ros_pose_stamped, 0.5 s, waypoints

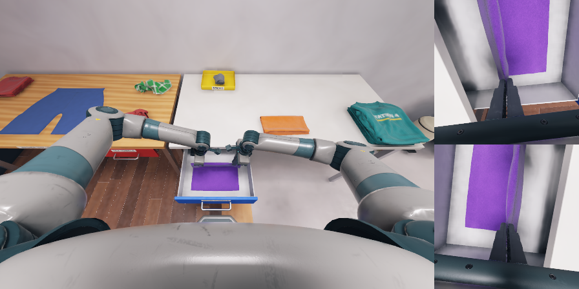R 490 -101 802, 6 17 -98, 100 0 6, 4. L 489 113 801, 6 19 -98, -100 1 -6, 4. Base. Head 0 57. Camera 126 -1 1570, 54 0 -84, 0 -100 0
right_pose: {position: {x: 0.4896, y: -0.1006, z: 0.8015}, orientation: {x: -0.703, y: -0.705, z: -0.082, w: 0.041}}
right_gripper: {position: 0.0037}
left_pose: {position: {x: 0.4888, y: 0.1134, z: 0.8011}, orientation: {x: -0.704, y: 0.703, z: 0.047, w: 0.088}}
left_gripper: {position: 0.0036}
base: {forward: 0.0000, left: 0.0000, turn_left: 0.000}
head: {pan: 0.001, tilt: 1.000}

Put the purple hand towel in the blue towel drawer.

right_pose: {position: {x: 0.4122, y: -0.0977, z: 0.7388}, orientation: {x: -0.706, y: -0.697, z: -0.126, w: -0.003}}
right_gripper: {position: 0.0000}
left_pose: {position: {x: 0.4108, y: 0.1154, z: 0.7381}, orientation: {x: -0.698, y: 0.704, z: 0.001, w: 0.132}}
left_gripper: {position: 0.0000}
base: {forward: -0.0002, left: 0.0000, turn_left: 0.000}
head: {pan: -0.001, tilt: 0.999}
